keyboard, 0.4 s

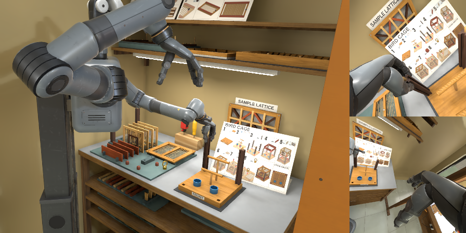R 21 147 876, 0 100 0, 98 0 21, 96, tips 17 -13 122, 29 106 123, 6 107 125, -18 107 121. L 209 540 1406, 2 100 1, -68 2 -73, 16, tips 16 -30 123, 25 -63 124, 6 -62 124, -14 -43 56. Camera 1588, 2 29 96, 100 -6 0

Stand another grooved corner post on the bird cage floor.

L> f10 x15 thumb 0 8 5 index 0 -4 2 middle 0 -4 3
